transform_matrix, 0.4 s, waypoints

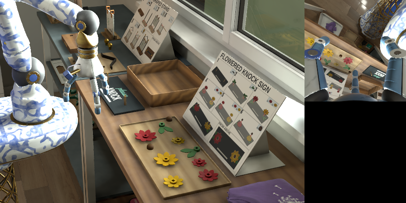R 196 -271 229, 0 0 -100, 0 100 0, 135, tips 0 -75 147, 65 38 147, -65 38 147. Base. Camera -207 -1604 930, 38 81 -46, 91 -41 2
matrix: -1.000 0.005 0.000 0.196 0.005 1.000 0.001 -0.271 0.000 0.001 -1.000 0.229; gripper: 0.135; thumb: 0.000 -0.075 0.147; index: 0.065 0.038 0.147; middle: -0.065 0.038 0.147
base: 0.000 0.000 0.000

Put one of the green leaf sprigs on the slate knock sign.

matrix: -0.998 0.069 -0.003 0.264 0.069 0.998 0.006 -0.288 0.003 0.006 -1.000 0.197; gripper: 0.105; thumb: 0.000 -0.064 0.147; index: 0.049 0.029 0.147; middle: -0.049 0.029 0.147
